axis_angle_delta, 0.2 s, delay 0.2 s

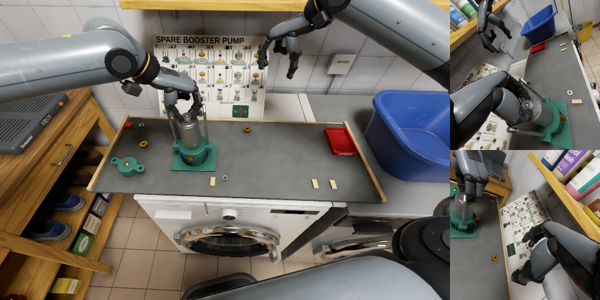R 583 -255 276, 0 -1 -100, 81 58 -1, 67, tips 16 5 124, 27 88 125, 6 89 125, -13 41 67. L 526 3 206, -1 -1 -100, -30 95 0, 16, tips 17 -29 123, 25 -63 125, 6 -62 124, -13 -42 57. Base. Head -12 52. Camera 124 -15 546, 61 -13 -78, -21 -98 0

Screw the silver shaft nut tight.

right position: 0.0 0.0 0.0; gripper: 6.8; thumb: 0.0 -0.1 0.0; index: 0.0 0.0 0.0; middle: 0.0 0.0 0.0; ring: 0.0 0.0 0.0
left position: -0.1 0.0 0.0; rotation: 0.96 0.23 -0.14 0.1; gripper: 2.2; thumb: 0.0 0.3 0.0; index: 0.0 -0.2 0.0; middle: 0.0 -0.2 0.0; ring: 0.0 0.0 0.0
base: 0.0 0.0 0.0
